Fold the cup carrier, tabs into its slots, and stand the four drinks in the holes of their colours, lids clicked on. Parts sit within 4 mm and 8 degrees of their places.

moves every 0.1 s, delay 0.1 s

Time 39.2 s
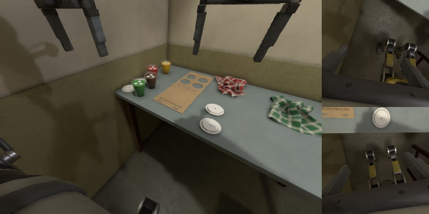C541 R536520309500600500592500461110e577479251 L454522322500600500592500461110e401488279

hold
R500498500 L500498500
R500491500e500491500 L500491500e500491500
R500483500e500482500 L500483500e500482500
R500477500e500478500 L500477500e500477500
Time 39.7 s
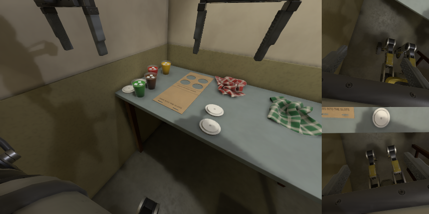C541 R536520309500600500592500461110e577480251 L454521322500600499592500461110e401489279

R500474500e498478500 L500474500e501477499
R500476500e499479500 L500476500e501478500
R500479500e500479500 L500479500e500479500
R500480500e500479500 L500480500e500479500
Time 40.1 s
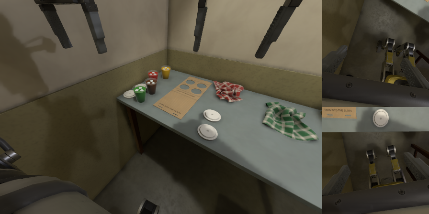C541 R536519309500600500592500461110e576479251 L454520322500600500592500461110e401488279

R500479500e500479500 L500479500e500479500
R500481500e501480500 L500481500e499480500
R500487500e502481500 L500487500e498483501
L500495500
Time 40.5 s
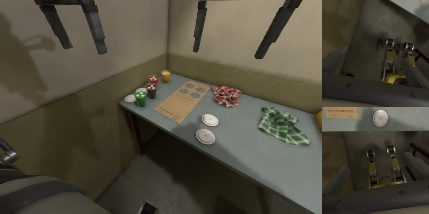C541 R536519309500600500592500461110e577479251 L454521322500600500592500461110e401488279

hold
hold
hold
hold
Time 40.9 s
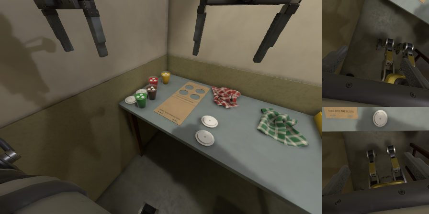C541 R536520309500600500592500461110e577479251 L454522322500600500592500461110e401488279

R500499500 B501500500
B510500500
B524500500
B539500499
B550500499
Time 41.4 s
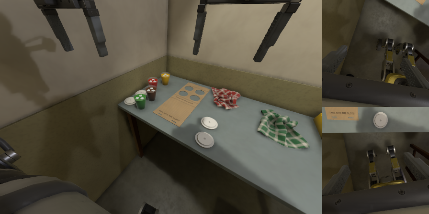C541 R536520309500600500592500461110e577479252 L454522322500600500592500461110e401488280

B556500499
B556500499
B551500499
B541500500
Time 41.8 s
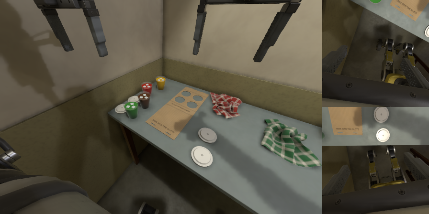C541 R536520309500600500592500461110e577478251 L454522322500600500592500461110e401488279

B527500500
B512500500
B503500507
B502500520
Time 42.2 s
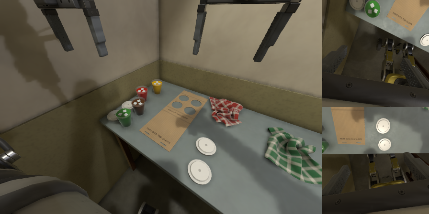C541 R536520309500600500592500461110e577478251 L454522322500600499592500461110e400488278

R499500500 B506500535
B510500549
R499500501 L499500501 B513501560
B515501567
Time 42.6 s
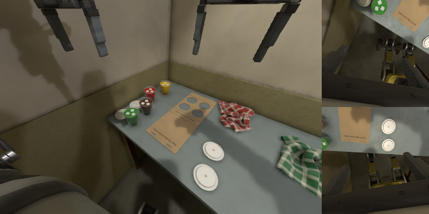C541 R536520309500600500592500461110e577479251 L454522322500600500592500461110e401488279

B516501571
L500500500 B515501571
R500500500 B514501567
B512500559
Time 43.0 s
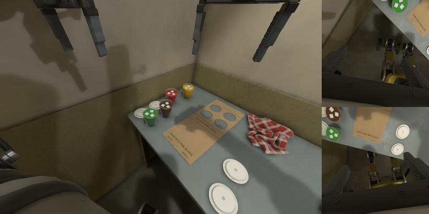C541 R536520309500600500592500461110e577478251 L454522322500600500592500461110e400488279

B510500549
B507500536
R501500500 B504501521
L501500500
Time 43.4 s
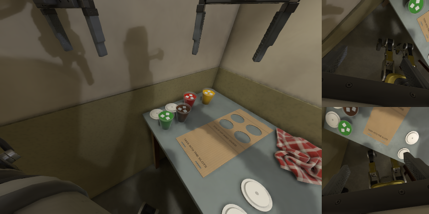C541 R536520309500600500592500461110e577478251 L454522322500600500592500461110e400488279

R501500499
R501500499
hold
hold
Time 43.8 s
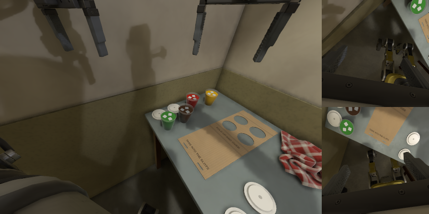C541 R536520309500600500592500461110e577479251 L454522322500600500592500461110e401488279

hold
R502502503500501500500
R509507511502504500500
R520516523504509499500e510511508
R533527534506513498500e515519512
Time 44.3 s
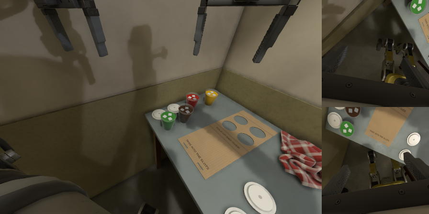C541 R538522311500600501591500459110e578479252 L454522322500600500592500461110e401488279

R545539543508517497500e519526515
R557549548509521496500e522532516
R567559548510522494500e524538516
R576568544511522491500e525543514
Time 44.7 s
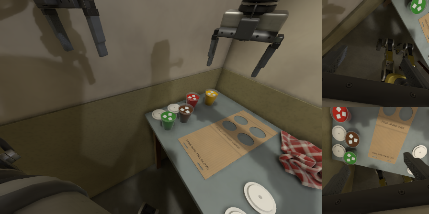C541 R556537329506599511578502438110e585490258 L454522322500600500592500461110e401488279

R580575535510521489500e524546511
R580578524509519488500e523547507
R576577514508516487500e520547504
R569571505507512487500e518543499
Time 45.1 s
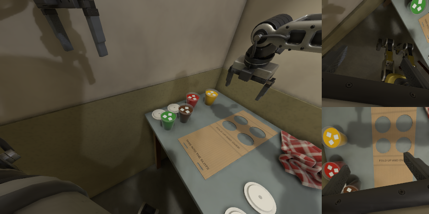C541 R589569344525595520556503417110e595510264 L454522322500600500592500461110e401488279

R559563497506508488500e516538497
R546552493504505490500e512531496
R533539492503503492500e508524498
R521525494502502495500e505514497
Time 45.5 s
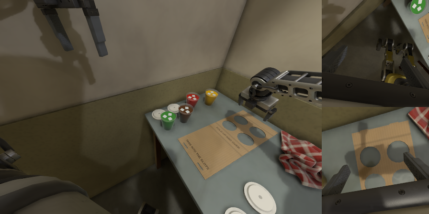C541 R615596344543587522544501410110e601526263 L454522322500600500592500461110e401488279

R509512497e502508500
R503502499500500499500
R500499500
hold
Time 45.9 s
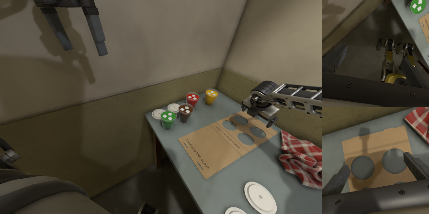C541 R621602342548585523543500410110e603530262 L454521322500600500592500461110e401488279

hold
hold
L500500499500499500500
L501501498499497500500
L501501497499494499500
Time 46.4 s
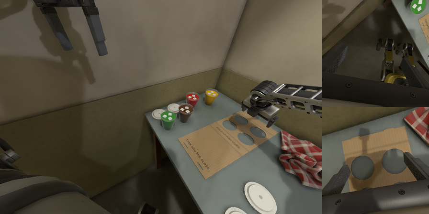C541 R621602342548585523543500410110e603530262 L454521322500600499593500462110e401488279

L501501496498492499500
L502501494498490499500
L502502493497488499500
L502502492497486499500
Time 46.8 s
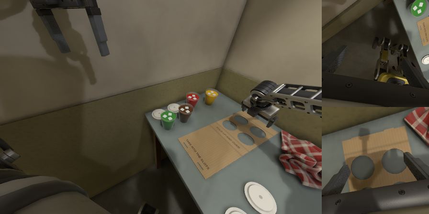C541 R621602342548585523543500410110e603530262 L455522320501600497597498474110e401487278

L503502491496484499500e499495493
L503502489496482499500
L503502488495480499500
L503502487494478499500
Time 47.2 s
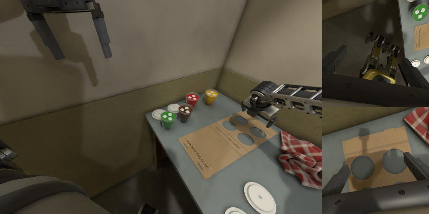C541 R621603342548585523543500410110e602530263 L456523315504600492600496500110e400486276

L504502486493476499500
L504503485492474500500
L504502485491472500500
L505502484491470501500
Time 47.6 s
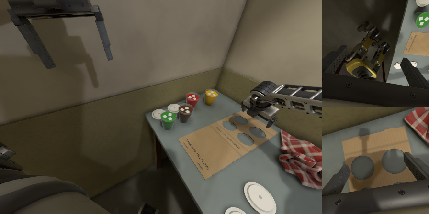C541 R621603342548585523543500410110e602530263 L458524309510598483593497537110e399485272

L505502483490469501500
L505501482489468502500
L505500482487466502500
L506500482486465503500e498498488
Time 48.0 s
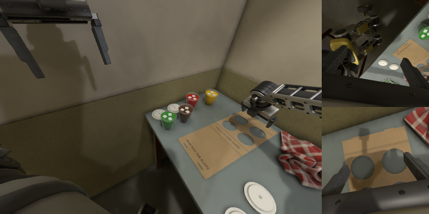C541 R621603342548585523543500410110e603530263 L460525302517595475566508575110e399484267

L506500482485464503500e497500488
L507499483483463504500e497500487
L507498483482463504500e498499487
L507497483481463505500e497500486
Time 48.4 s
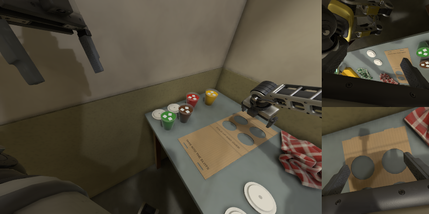C541 R621603342548585523543500410110e603530263 L463525294529589465517531594110e398483261

L507496483479463505500e497500485
L508495484478464506500e498501485
L508494485477464506500e498501486
L508493486475465506500e497502485
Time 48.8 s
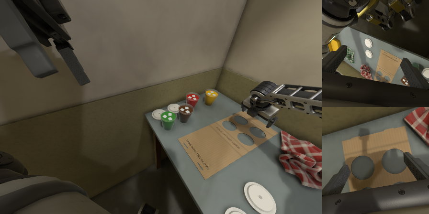C541 R621603342548585523543500410110e603530263 L466523287543580458465557574110e397483255

L508492488474466506500e497503486
L508492489473467506500e497504486
L508491490472468506500e497503485
L507490490471470506500e498503485
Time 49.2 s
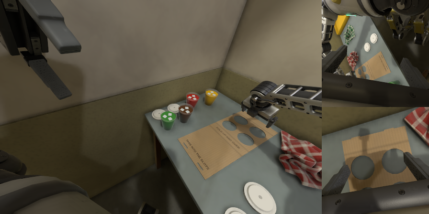C541 R620603342548585523543500410110e602530263 L470519282559567455434572521110e395484248

L507490492470472505500e498504486
L507489494470474504500e498505487
L506489494470476504500e497506487
L505489495470478504500e497506487
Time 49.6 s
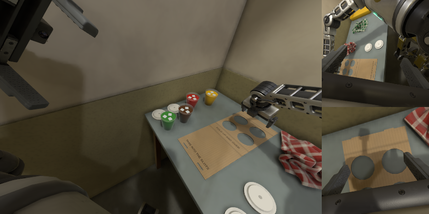C541 R620603342548585523543500410110e602530263 L473515278573552456433563461110e395486242

L504488497470480503500e498505488
L503488497471482502500e498506489
L503489498472484502500e498506489
L502490499473486501500e499505490
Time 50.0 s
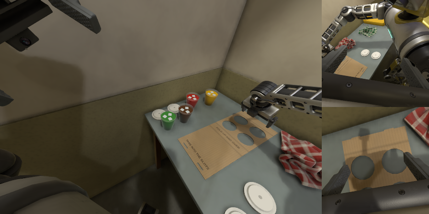C541 R620603342548585523543500410110e602530263 L474510277584536460448534422110e394489236

L502490499474488500500e499505491
L501490499476489500500e499505491
L501490500478491500500e498505492
L500491501480492500500e498505494
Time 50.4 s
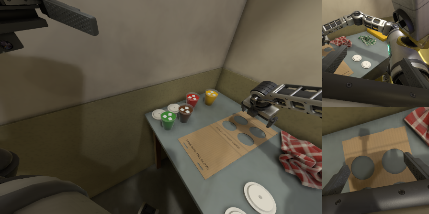C541 R621603342548585523543500410110e603530263 L475505277591522464463500407110e393491232

L500493501482494499500e499504494
L500494500484495499500e499504495
L500494500486496499500e499504495
L499495501489497499500e499503497
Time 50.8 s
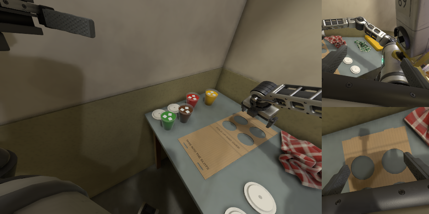C541 R621603342548585523543500410110e602530263 L475502277594512468472476407110e393493229

L499496501492498499500e500502497
L500498500494498500500e500501498
L500499500496499500500
hold
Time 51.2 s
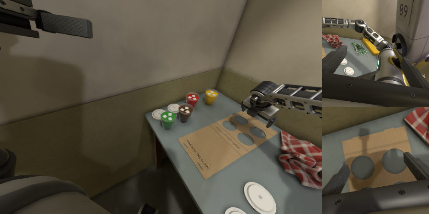C541 R621603342548585523543500410110e602530263 L475501277595508470475465410110e392494228

L500500500
hold
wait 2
L500502501502500500500
L500505502504501500500
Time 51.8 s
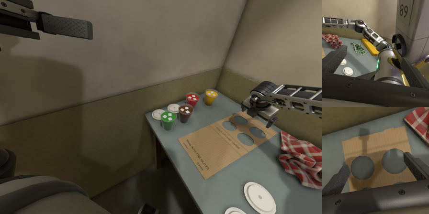C541 R621603342548585523543500410110e602530263 L475501277595507470474465410110e392494228

L500509502507502500500
L500512504510502500500
L501516505513503500500
L501519506517504500500
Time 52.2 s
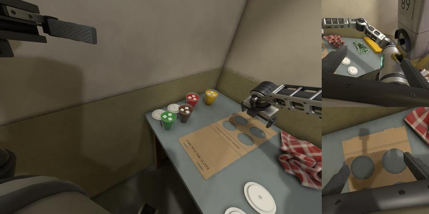C541 R620603342548585523543500410110e602530263 L475504278594510469472474408110e390495231

L501523507520505500500
L502526508522506499500e493507520
L502529509525508499500e493508523
L503531509528510498500e491512525
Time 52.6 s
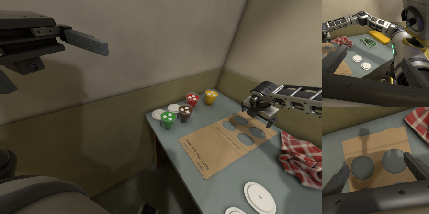C541 R621603342548585523543500410110e603530263 L476514281592519466465501406110e387498239

L504533509531511497500e491515527
L505536510533512495500e492517529
L506537511535514494500e493519530
L508537511537516493500e495521532
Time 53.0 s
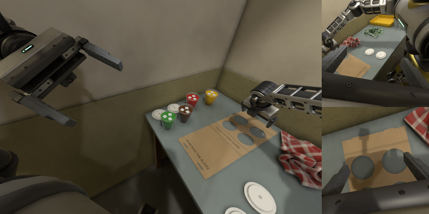C541 R621603342548585523543500410110e603530263 L477528285588530462452543423110e383505251

L510537511539518492500e497522533
L512537511540519490500
L514536511541520488500
L516535510542521487500
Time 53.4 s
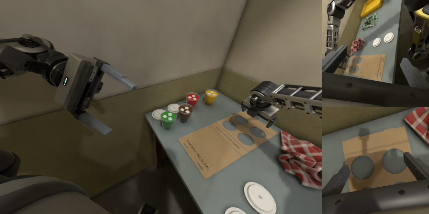C541 R621603342548585523543500410110e602530263 L482545290582542460447580474110e381515265

L519533509543521486500
L521530509543522485500
L523527508542522484500
L525524507541521483500
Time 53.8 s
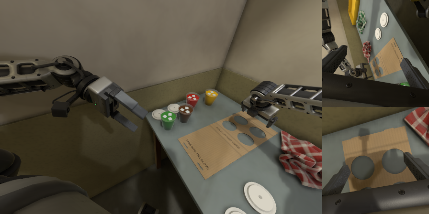C541 R620603342548585523543500410110e602530263 L490559294579549463469584543110e384528278

L527520505541520483500
L528517504540520483500
L528513502539519483500
L528510502537517483500
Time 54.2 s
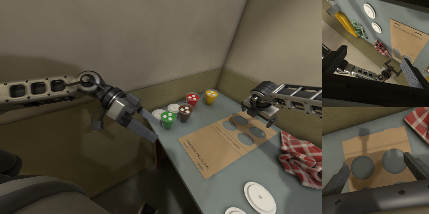C541 R621603342548585523543500410110e602530263 L501568296581549468508545589110e389541289

L527507500535515483500
L525504499532514484500
L524502498530512485500
L522500497527510487500
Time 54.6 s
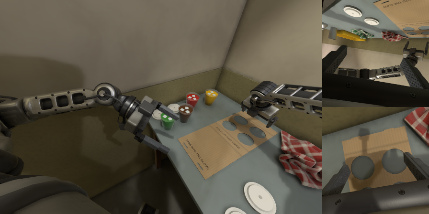C541 R621603342548585523543500410110e602530263 L513571296586543472535490593110e396553294

L519499497524509488500
L516498497521507490500
L514498498517505491500
L511497498513504493500
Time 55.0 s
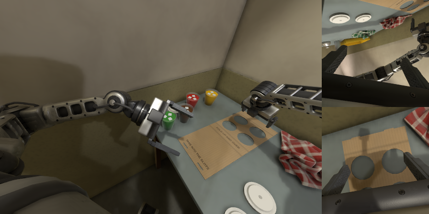C541 R621603342548585523543500410110e602530263 L522571295590537475542451577110e402561297

L508498498509503495500
L505499498506502497500
hold
L500500500
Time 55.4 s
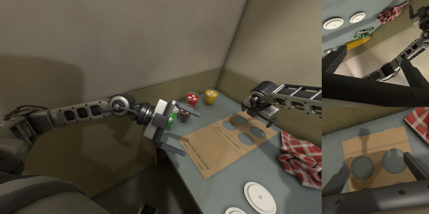C541 R620603342548585523543500410110e602530263 L526570294591533476540436566110e405564298

hold
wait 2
L501502501503501500500
L502507502510503500500
L505514503518506500500
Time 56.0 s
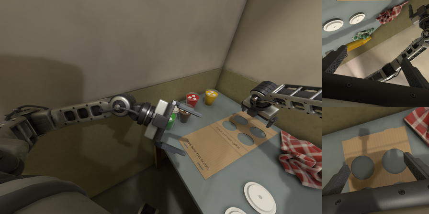C541 R621603342548585523543500410110e603530263 L526571294591534476541434563110e405564298

L507520504526509501500
L509525506533511502500
L511529508539514503500
L513531511544517504500
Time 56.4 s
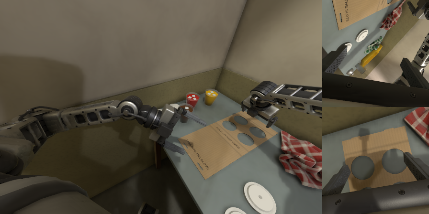C541 R621603342548585523543500410110e603530263 L529580296587545480549416524110e409567300

L514532513547520505500e524512509
L514532515548521506500e525513507
L513529517548521507500e525510507
L513524518546521508500e524507508
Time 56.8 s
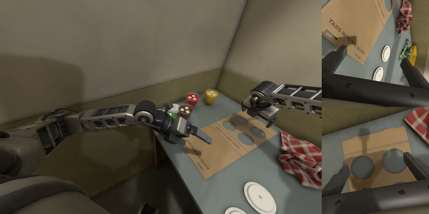C541 R621603342548585523543500410110e602530263 L535594302579561493550429451110e419572304

L513520517543520509500e524506507
L511515516538518509500e522505505
L509510514531515508500e518504504
L507506510524511507500e514503503
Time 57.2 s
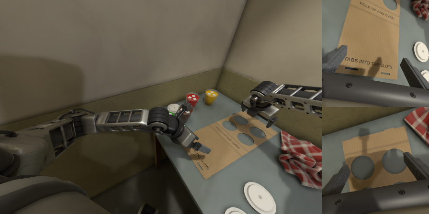C541 R621603342548585523543500410110e602530263 L541602309571570511535479409110e429575307

L505504507516507505500e510502502
L503502504508503502500
L501501501502501501500
hold
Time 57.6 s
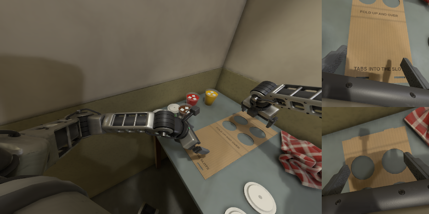C541 R620603342548585523543500410110e602530263 L542604312568571519527501404110e434575308

hold
hold
R500507500500500500460 L499505499500500499460
R499514500500500500460 L499511499500500499460
R498520500500500500460 L498517499499500500460
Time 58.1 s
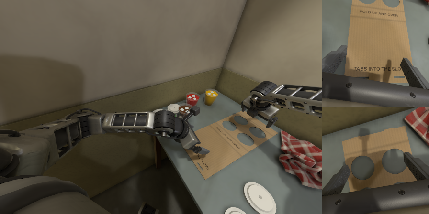C541 R621604342548585523543500410108e602531263 L542604312568571519526500404102e434576308

R498522499500500500465 L498519499499500500460
R499522499 L498520499500500500460
R499520500 L499518498500500500467
R500516500 L499515499
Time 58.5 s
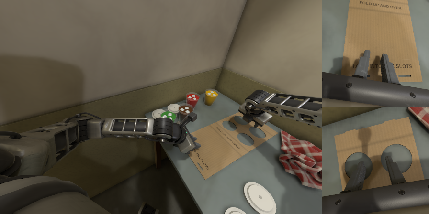C541 R620613342548585523543500410042e601536264 L542612311568571518526500404023e432578305

R499512500500500500477 L500513499
R500507500 L500511500
L500509500
hold
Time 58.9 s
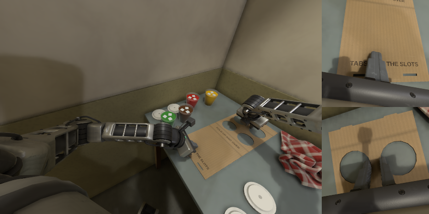C541 R620617342548585523543500410019e600539265 L542617311569570519526500404000e432580304

hold
L498509500
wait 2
R500503500499500500523
R500502500
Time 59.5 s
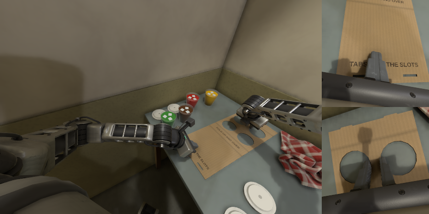C541 R620617342548585523543500410019e600539265 L542617311570569519526500403000e432580304

R500503500
R501501500
R500502501
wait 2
R500502500500500501478
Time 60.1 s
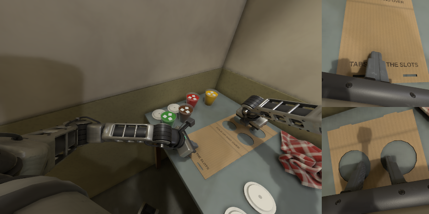C541 R620618342548585522543499410042e599539265 L542617311570569519526500403000e431580304

hold
R500502501500500500500
R500502501500500500492
hold
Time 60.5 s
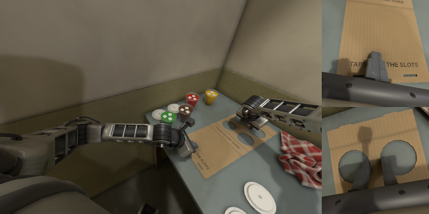C541 R620618342548585523543500410024e599539265 L542617311570569519526500403000e431580304

hold
R500502501500500500504
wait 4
R500494500 L498510500
R499486500 L498511500
R498475499 L498512500
R495469498
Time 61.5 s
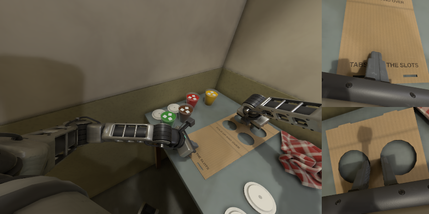C541 R620615342548585523543500410024e600537265 L542617311570569519526500403000e431580303

R490462496
R485458494500500499500
R480458492501500497500
R475460490503500494500
